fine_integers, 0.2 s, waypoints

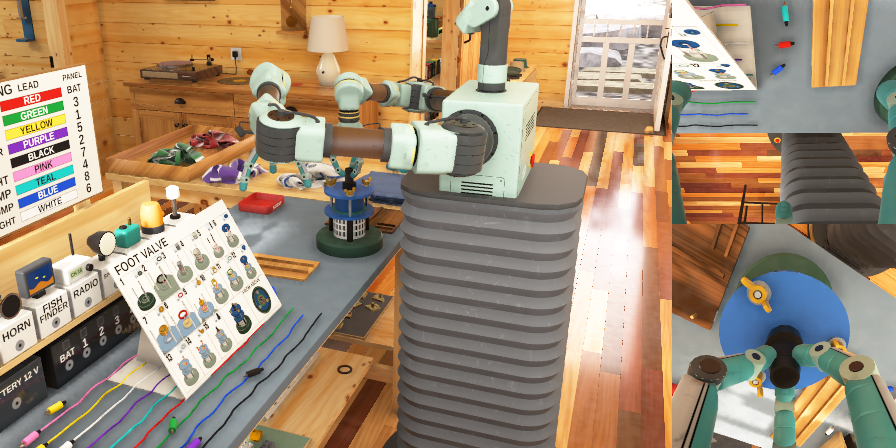R 451 -217 1009, 0 0 -100, 3 100 0, 18, tips 0 -16 147, 15 8 146, -15 9 147. L 513 135 1083, 0 0 -100, 48 -88 0, 142, tips 0 88 144, 76 -44 143, -76 -44 143. Base. Camera -235 1593 1601, 35 -86 -36, -93 -37 -1
45074,-21680,100926,-477,-31400,33,1788,0,-1603,14660,1503,795,14636,-1507,945,14655,51252,13532,108339,-30376,-7838,36,14210,0,8812,14359,7606,-4397,14341,-7611,-4408,14326,0,0,0

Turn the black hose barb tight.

45132,-21530,101072,-5650,-30876,22,1577,0,1091,13065,-1661,-826,12249,1423,-1112,12259,51215,13550,108349,-30374,-7838,77,14210,0,8892,14325,7580,-4271,14403,-7598,-4412,14335,1,-1,-2
